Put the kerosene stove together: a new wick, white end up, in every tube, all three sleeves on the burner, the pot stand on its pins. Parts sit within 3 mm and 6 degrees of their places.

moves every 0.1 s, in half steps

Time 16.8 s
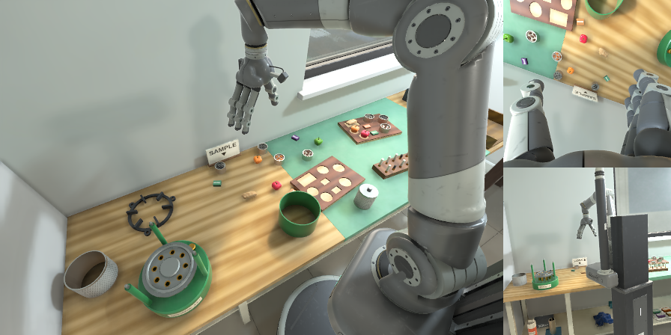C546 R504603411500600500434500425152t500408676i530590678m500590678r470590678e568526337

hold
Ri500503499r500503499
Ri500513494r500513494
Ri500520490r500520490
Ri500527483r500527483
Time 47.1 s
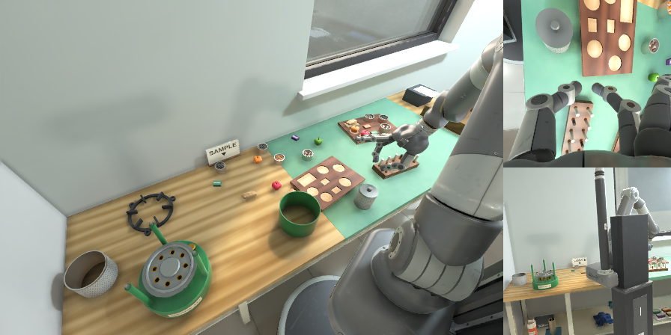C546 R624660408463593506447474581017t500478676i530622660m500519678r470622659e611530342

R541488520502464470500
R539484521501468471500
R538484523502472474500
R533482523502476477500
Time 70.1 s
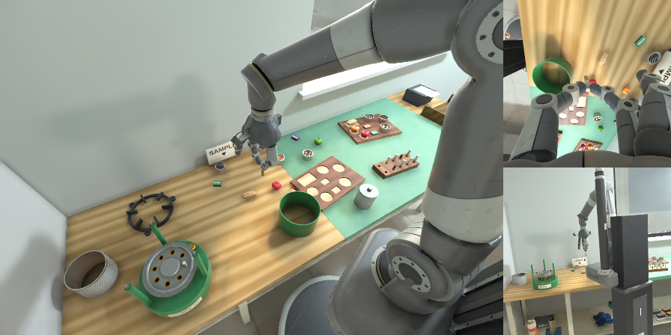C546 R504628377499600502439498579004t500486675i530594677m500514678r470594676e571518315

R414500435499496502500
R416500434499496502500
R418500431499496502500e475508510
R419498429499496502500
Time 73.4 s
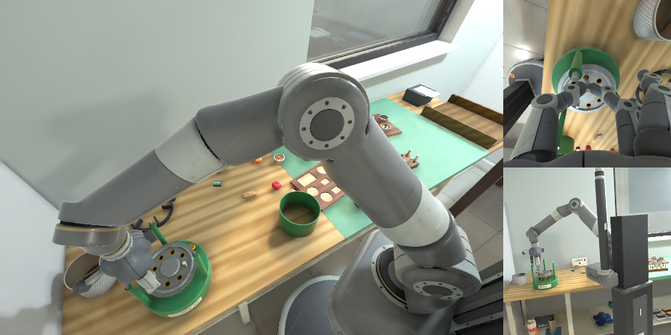C546 R432652301497600505431494573002t500487675i530595676m500513677r470595676e522540312

R501526498
R500532500
R500534500
R502528501
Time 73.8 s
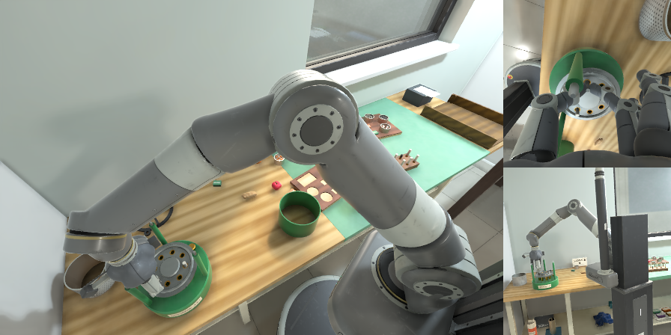C546 R432658301497600505431494573002t500487675i530595676m500513677r470594676e520542313

R500518500
R500508500
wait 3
Rt500513494m500478490
R500498500t500501500m500499500
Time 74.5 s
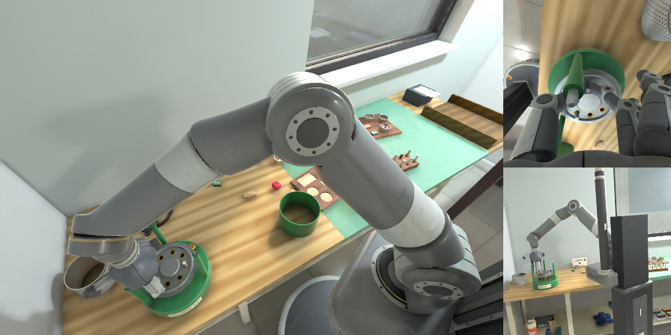C546 R432660301497600505431494573003t500487675i530595676m500513677r470594676e519543313

Rt500498500m500501500
R500496500t500497500m500502500
R500486500t500497499m500502499
R499478502t500497499m500503499
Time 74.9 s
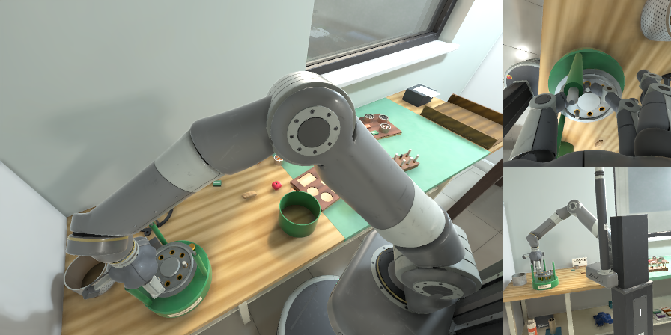C546 R432659301496600505431494573009t500484676i530595676m500516678r470594676e520543313

R496478509
R489484517t500496500i500515492m500501500r500514492
R485492522t500497501i500520489m500501501r500520489
R486502520i500519488r500520488
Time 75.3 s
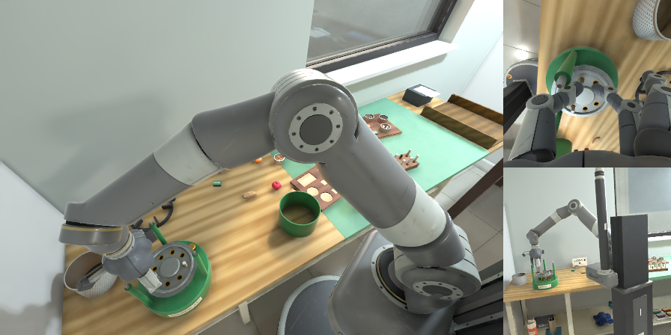C546 R430655304497600505431494572014t500481675i530607670m500518677r470606670e520543313

R492512512t500498501i500515489r500517488
R498516504i500511492
R499514502
hold
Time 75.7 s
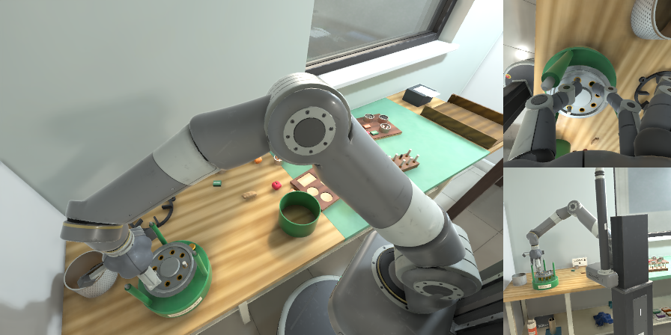C546 R429656305497600505431494573017t500479676i530623658m500519678r470622659e519544314

R499510502502502501500
Ri500502498
hold
R499506502
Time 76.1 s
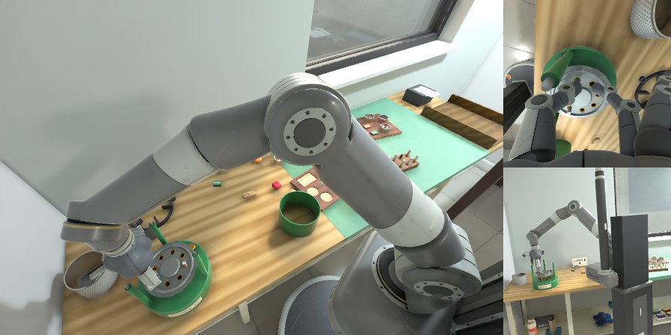C546 R429656305497600505432494573017t500479676i530622660m500519678r470622659e519544314

R499492502
R499470502i500503497
R501436503
R506410505i500504496r500501499
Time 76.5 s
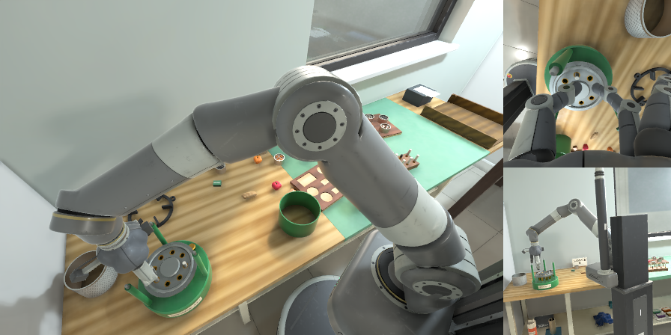C546 R429647306496600506432493573017t500478676i530621660m500519678r470622659e521541313

R512400512r500502499
R516398521e540468504
R524404536r500501499
R535414551i500505496
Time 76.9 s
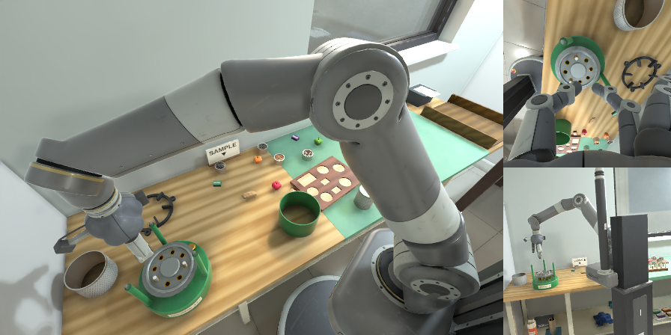C546 R433625312496600506432493573017t500478676i530621660m500519678r470624657e531534313

R547432563
R557452575i500503497
R563476580
R566490584498502499500
